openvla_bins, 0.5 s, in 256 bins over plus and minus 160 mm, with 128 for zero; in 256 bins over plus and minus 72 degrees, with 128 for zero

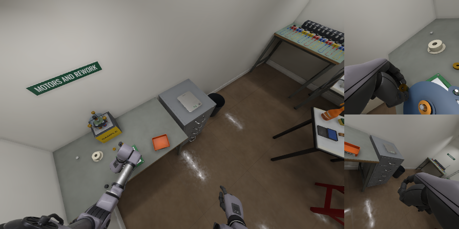R 260 451 631, 0 50 87, 31 -82 47, 0, tips 32 78 94, 26 110 121, 5 41 64, -11 37 59, -27 36 54. L -364 355 850, 0 49 87, 79 -54 30, 17, tips 15 -30 124, 22 -61 125, 5 -61 125, -12 -43 56, -28 -40 51. Base. Camera 1019, 0 -50 -87

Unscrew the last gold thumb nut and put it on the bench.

128 128 128 128 128 128 0 128 128 128 128 128 128 128 128 128 128 128 128 128 128 128 128 128 128 128 121 116 6 127 128 128 128 128 128 128 128 128 128 128 128 128 128 128 128 128 128
